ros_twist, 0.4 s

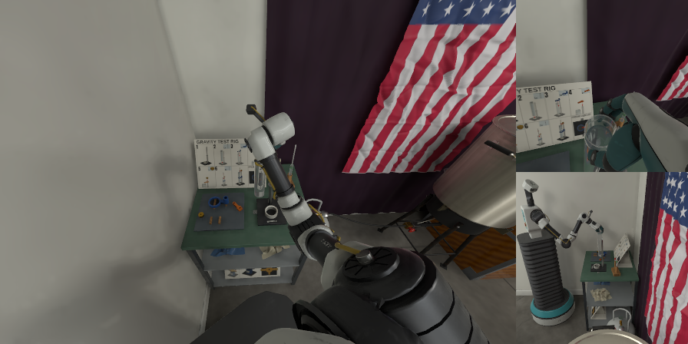R 536 -377 408, 45 23 -86, 45 -89 0, 44, tips 14 17 124, 24 75 125, 6 76 126, -10 43 56, -22 42 51. Base. Head -33 42. Camera 63 -51 799, 62 -41 -67, -55 -84 0

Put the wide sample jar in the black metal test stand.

twist: {linear: {x: -0.123, y: -0.046, z: -0.112}, angular: {x: -0.02, y: -0.01, z: -0.36}}
gripper: {position: 0.029}
thumb: {thumb_x: 0.004, thumb_y: 0.000, thumb_z: 0.000}
index: {index_x: 0.000, index_y: 0.000, index_z: 0.000}
middle: {middle_x: 0.002, middle_y: -0.001, middle_z: 0.000}
ring: {ring_x: 0.000, ring_y: 0.000, ring_z: 0.000}
little: {little_x: 0.000, little_y: 0.000, little_z: 0.000}
cmd_vel: {linear: {x: 0.000, y: 0.000}, angular: {z: 0.000}}
head: {pan: 0.00, tilt: 0.00}
